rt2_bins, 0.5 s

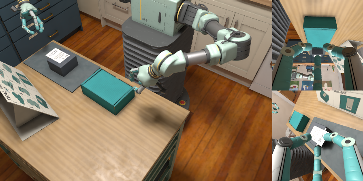R 491 -481 203, 34 77 -53, 0 -57 -82, 33, tips 0 -25 147, 21 12 146, -22 13 147. L 495 178 206, 0 -58 -82, 87 41 -29, 30, tips 0 23 146, 20 -11 146, -20 -11 147. Base. Camera 1082 609 1031, -51 -38 -77, -58 81 -1

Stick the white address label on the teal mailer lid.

0 128 128 99 128 129 128 196 128 128 128 128 128 128 128 128 128 128 128 98 128 128 128 201 128 128 128 128 128 128 128 128 128 128 128 128
